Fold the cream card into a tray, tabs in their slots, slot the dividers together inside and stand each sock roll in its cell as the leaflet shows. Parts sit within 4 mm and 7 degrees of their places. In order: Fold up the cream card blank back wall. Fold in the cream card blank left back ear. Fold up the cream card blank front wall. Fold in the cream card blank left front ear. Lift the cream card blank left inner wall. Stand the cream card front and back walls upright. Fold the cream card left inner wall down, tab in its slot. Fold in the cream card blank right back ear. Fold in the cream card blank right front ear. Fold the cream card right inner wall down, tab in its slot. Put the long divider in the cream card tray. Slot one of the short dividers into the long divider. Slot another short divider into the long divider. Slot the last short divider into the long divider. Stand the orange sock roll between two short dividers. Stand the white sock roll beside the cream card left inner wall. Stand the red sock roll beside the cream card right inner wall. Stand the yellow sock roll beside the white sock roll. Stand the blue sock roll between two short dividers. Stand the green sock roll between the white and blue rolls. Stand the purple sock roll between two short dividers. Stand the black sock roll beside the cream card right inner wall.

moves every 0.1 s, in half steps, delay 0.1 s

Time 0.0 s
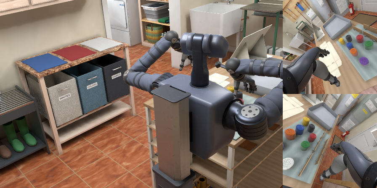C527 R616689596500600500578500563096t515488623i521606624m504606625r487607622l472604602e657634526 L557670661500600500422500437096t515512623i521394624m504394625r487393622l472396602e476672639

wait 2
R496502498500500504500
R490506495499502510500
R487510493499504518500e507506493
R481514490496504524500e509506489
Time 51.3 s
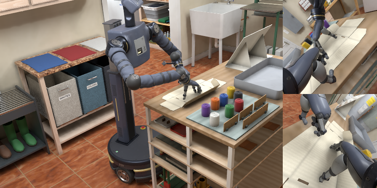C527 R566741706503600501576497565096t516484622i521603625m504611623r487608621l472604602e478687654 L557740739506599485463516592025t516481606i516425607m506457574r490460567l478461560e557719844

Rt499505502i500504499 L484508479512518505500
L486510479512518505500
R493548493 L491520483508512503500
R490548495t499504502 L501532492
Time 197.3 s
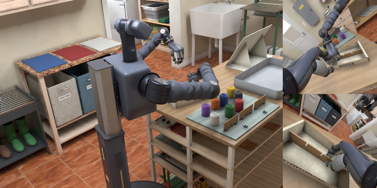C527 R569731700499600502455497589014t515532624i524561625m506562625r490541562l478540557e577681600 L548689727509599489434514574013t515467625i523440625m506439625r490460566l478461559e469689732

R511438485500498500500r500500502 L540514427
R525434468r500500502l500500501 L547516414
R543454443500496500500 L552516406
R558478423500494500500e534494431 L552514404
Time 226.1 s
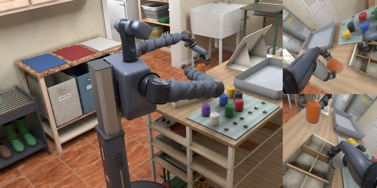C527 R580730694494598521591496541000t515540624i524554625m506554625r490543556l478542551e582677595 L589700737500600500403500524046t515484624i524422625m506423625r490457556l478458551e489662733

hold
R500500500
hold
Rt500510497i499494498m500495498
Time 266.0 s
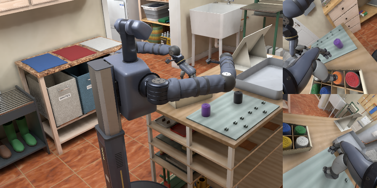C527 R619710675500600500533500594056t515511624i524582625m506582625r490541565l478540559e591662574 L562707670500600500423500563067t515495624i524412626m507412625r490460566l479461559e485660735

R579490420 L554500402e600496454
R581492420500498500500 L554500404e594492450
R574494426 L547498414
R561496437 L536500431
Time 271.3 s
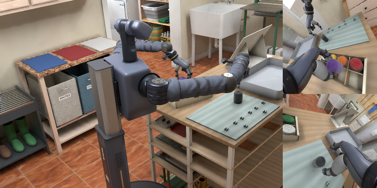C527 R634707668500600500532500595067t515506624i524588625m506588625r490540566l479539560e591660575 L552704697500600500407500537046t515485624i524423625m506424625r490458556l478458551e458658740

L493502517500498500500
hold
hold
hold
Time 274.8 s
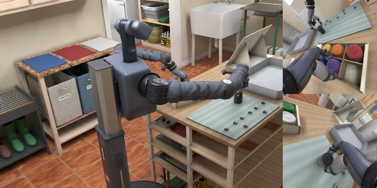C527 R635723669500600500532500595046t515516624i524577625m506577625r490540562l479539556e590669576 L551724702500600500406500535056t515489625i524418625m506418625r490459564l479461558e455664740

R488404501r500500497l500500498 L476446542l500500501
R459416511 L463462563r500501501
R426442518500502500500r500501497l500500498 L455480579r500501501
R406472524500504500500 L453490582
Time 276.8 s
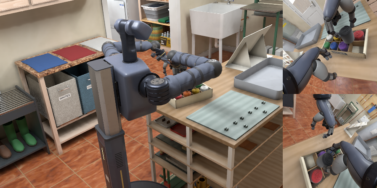C527 R543705693500600500544500590046t515515624i524577626m506577625r490542556l478542551e579653604 L536711728500600500406500535056t515489625i524418625m506418625r490460566l479461560e436659738

R469502506
R486500503
hold
hold
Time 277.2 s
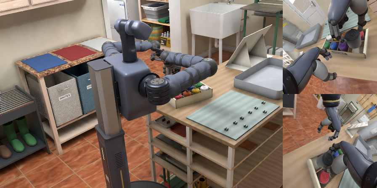C527 R536705694500600500546500589046t515515624i524577626m506577625r490542556l478542551e576653609 L536711728500600500406500535056t515489625i524418625m506418625r490460566l479461560e436659738

hold
R498520500t500515498m500493499r500501500
R498542498500500502500e500540500 Le500498500
R498558498e500558498
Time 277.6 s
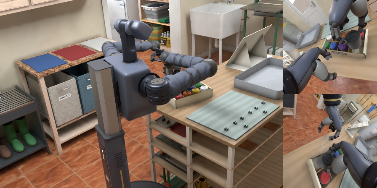C527 R535708695500600500546500589046t515515624i524577626m506577625r490542556l478542551e575654609 L536711728500600500406500535056t515489625i524418625m506418625r490460566l479461560e436659738

R502560500e496570498
R500558500e495576494
R500550498e493568493
R500538498e493552493
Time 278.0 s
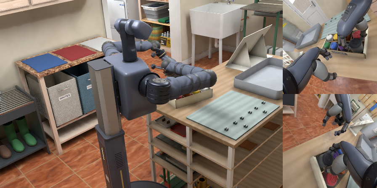C527 R535722694499600500546501589046t514515624i524577626m506577626r490543556l478542551e575672608 L536711728500600500406500535056t515489625i524418625m506418625r490460566l479461560e436658738

R500526498e494534496
R500514500e496518498
hold
hold
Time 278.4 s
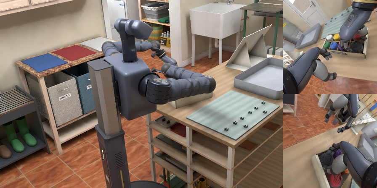C527 R536725694499600500546500589046t514515624i524577626m506577626r490543556l478542551e574676607 L536711728500600500406500535056t515489625i524418625m506418625r490460566l479461560e436658738

hold
Rt501508499i500496499m500496499
Rt500501500i500499500m500499500
Rt500498500i500502500m500502500
Rt500497500i500503500m500503500
Rt500496500i500504500m500504500
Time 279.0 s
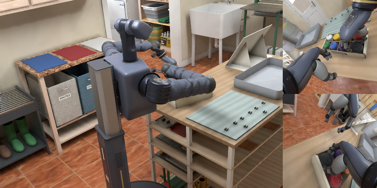C527 R535725695499600500546500589049t514514624i524578626m506578626r490543556l478542551e574676607 L536711728500600500406500535056t515489625i524418625m506418625r490460566l479461560e436658738

Rt500496500i500504500m500504500
Rt500495500
Rt500495500
Rt500494500i500502500
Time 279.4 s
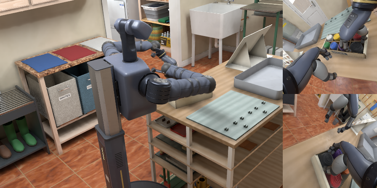C527 R536725695499600500546500589054t514513624i524581626m506582626r490543556l478542551e574676607 L536711728500600500406500535056t515489625i524418625m506418625r490460566l479461560e436658738

Ri500502500
R498486498t501493500
R498462498500502500500i500503500
R509442485500500500500t501496500i500501500r500500501l500500501
R525436460t500503500i500499500r500500503l500498504
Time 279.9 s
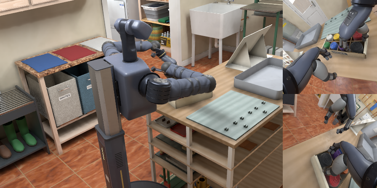C527 R535722694499600500546500589061t514507624i524583626m506583626r490543556l478542551e574675608 L536711728500600500406500535056t515489625i524418625m506418625r490460566l479461560e436658738

R543444435500496500500t500504500r500499504l500499503
R555458418500494500500t500504500r500498507l501498505e555472416
R560468409500494500500l501500503
R558472406500494500500r500500503l500500503
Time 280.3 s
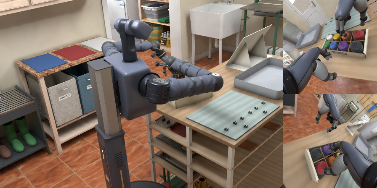C527 R543710682499600500544500590058t515510624i524583626m506583626r490542560l478540554e583669596 L536711728500600500406500535056t515489625i524418625m506418625r490460566l479461560e435658738

R558472408498494500500r500500502l500500502
R558472408498494500500r500500502
R560472409500494500500
R560472409500492500500l501500501e512482379
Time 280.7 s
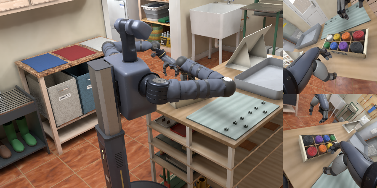C527 R555704663500600500540500592057t515510624i524583626m506583626r490541565l478540558e591666573 L536711728500600500406500535056t515489625i524418625m506418625r490460566l479461560e435658738

R560472409498492500500e504478374
R558472408498494502500e492478379
R558472408498494502500l500499501e482482380
R558474408500494500500e472484379
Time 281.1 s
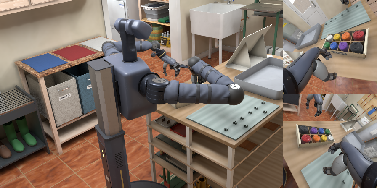C527 R568698643500600500535500594057t515510624i524582626m506583626r490541566l479540559e591662546 L536711728500600500406500535056t515489625i524418625m506418625r490460566l479461560e436658738

R558474408500494500500
R557472410500494500500
R553474420
R541480435498496500500
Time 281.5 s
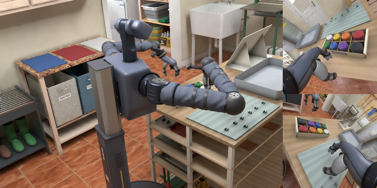C527 R580692623500600501531499595057t515510624i524582626m506583626r490541566l478539560e584660522 L536711728500600500406500535056t515489625i524418625m506418625r490460566l479461560e436658738

R530486454498496500500
R521490470
R514494481
hold
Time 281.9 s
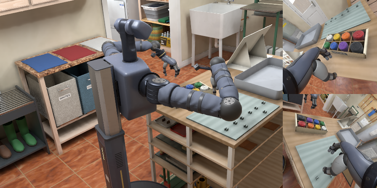C527 R587689612500600500529500596057t515510624i524582626m506583626r490541566l478539560e577658511 L536711728500600500406500535056t515489625i524418625m506418625r490460566l479461560e436658738

hold
hold
R500500500
hold
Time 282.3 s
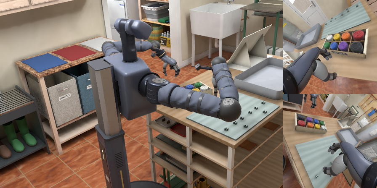C527 R587689611500600500529500596057t515510624i524582626m506583626r490541566l478539560e577658510 L536711728500600500406500535056t515489625i524418625m506418625r490460566l479461560e436658738

hold
hold
hold
hold
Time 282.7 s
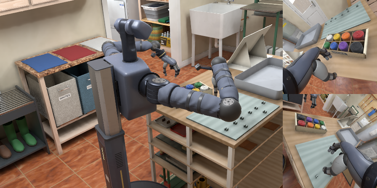C527 R587689611500600500529500596057t515510624i524582626m506583626r490541566l478539560e577658510 L536711728500600500406500535056t515489625i524418625m506418625r490460566l479461560e436658738

hold
hold
hold
hold
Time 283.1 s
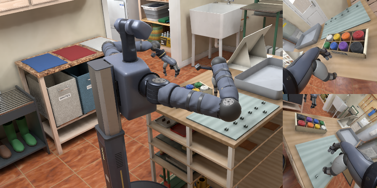C527 R587689611500600500529500596057t515510624i524582626m506583626r490541566l478539560e577658510 L536711728500600500406500535056t515489625i524418625m506418625r490460566l479461560e436658738

done
